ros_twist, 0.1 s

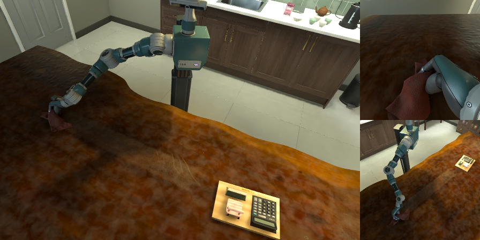R 230 -833 787, 45 -40 -79, -66 -75 0, 0, tips -13 47 115, 22 41 122, 9 58 128, -10 44 56, -22 42 51. Base. Camera 1270 -145 1840, -70 8 -71, 5 100 7

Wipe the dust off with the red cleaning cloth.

twist: {linear: {x: 0.118, y: 0.210, z: 0.001}, angular: {x: 0.03, y: 0.01, z: 0.31}}
gripper: {position: 0.000}
thumb: {thumb_x: 0.000, thumb_y: 0.000, thumb_z: 0.000}
index: {index_x: 0.000, index_y: 0.000, index_z: 0.000}
middle: {middle_x: 0.000, middle_y: 0.000, middle_z: 0.000}
ring: {ring_x: 0.000, ring_y: 0.000, ring_z: 0.000}
little: {little_x: 0.000, little_y: 0.000, little_z: 0.000}
cmd_vel: {linear: {x: 0.000, y: 0.000}, angular: {z: 0.00}}
